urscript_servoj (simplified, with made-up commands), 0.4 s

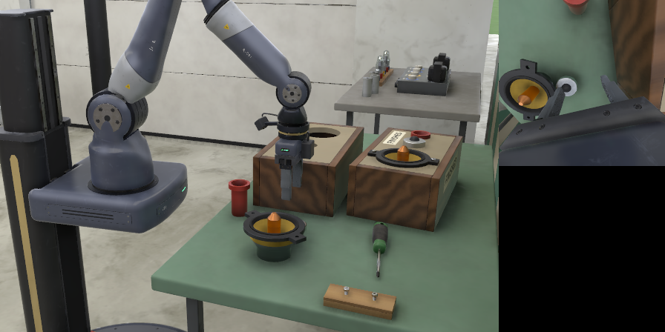R joints -5 34 100 0 46 11, 457 37 101, 0 0 -100, 10 100 0, 72. Torso joints 465. Base. Camera 673 -1136 575, -24 91 -33, 97 26 0
servoj([-0.0907, 0.5892, 1.7527, 0.0030, 0.7960, 0.1863])
rq_move(88)
set_torso([0.465])
set_base([0.000, 0.000, 0.0000])

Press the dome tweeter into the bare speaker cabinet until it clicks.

servoj([-0.0745, 0.5938, 1.7461, 0.0009, 0.7999, 0.4686])
